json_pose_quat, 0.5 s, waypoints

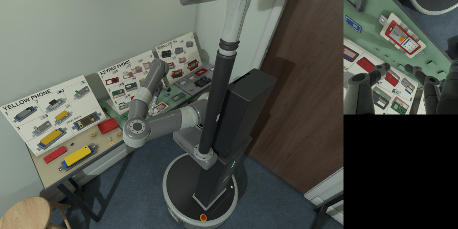R 452 94 91, 31 8 -95, -61 78 -14, 37, tips 0 -40 176, 30 125 157, 0 20 178, -30 121 160. Base. Camera -309 568 859, 53 -46 -72, -65 -76 0
{"arm": {"position": [0.452, 0.094, 0.091], "rotation": [0.160, -0.333, 0.929, -0.017], "gripper": 0.037, "thumb": [0.000, -0.040, 0.176], "index": [0.030, 0.125, 0.157], "middle": [0.000, 0.020, 0.178], "ring": [-0.030, 0.121, 0.160]}, "base": [0.000, 0.000, 0.000]}

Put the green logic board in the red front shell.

{"arm": {"position": [0.468, 0.141, 0.090], "rotation": [0.215, -0.440, 0.872, -0.028], "gripper": 0.013, "thumb": [0.000, -0.023, 0.175], "middle": [0.000, 0.014, 0.178], "ring": [-0.030, 0.125, 0.157]}}
